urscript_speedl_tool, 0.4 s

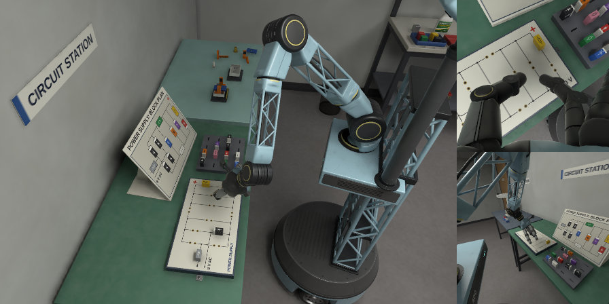R 0 1025 835, -41 81 41, 67 -4 74, 23, tips 0 -24 176, 30 125 157, 0 22 178, -30 125 156. Camera 1127, 2 70 72, 100 -2 0

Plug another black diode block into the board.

speedl(in_tool([0.107, 0.159, 0.086, -0.42, -0.03, 0.60]), a=5)
rq_move(216)
set_thumb([0.000, 0.000, 0.000])
set_index([0.000, 0.000, 0.000])
set_middle([0.000, 0.000, 0.000])
set_ring([0.000, 0.000, 0.000])
